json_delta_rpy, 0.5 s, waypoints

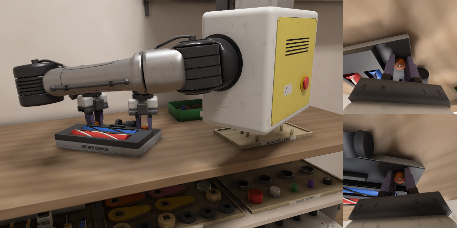R 366 92 45, 0 0 -100, -73 -68 0, 24. L 554 164 45, 0 -1 -100, -2 -100 1, 25. Base. Camera -334 731 352, 64 -72 -27, -75 -66 -3

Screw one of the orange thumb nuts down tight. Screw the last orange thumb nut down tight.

{"right": {"position": {"x": -0.1, "y": 0.2, "z": 0.0}, "rotation": {"roll": 0.0, "pitch": 0.0, "yaw": -0.6}, "grip": 0.42}, "left": {"position": {"x": -0.1, "y": 0.0, "z": 0.0}, "rotation": {"roll": 0.0, "pitch": 0.0, "yaw": -1.6}, "grip": 0.37}, "base": {"forward": 0.1, "left": 0.1, "turn_left": 0.0}}
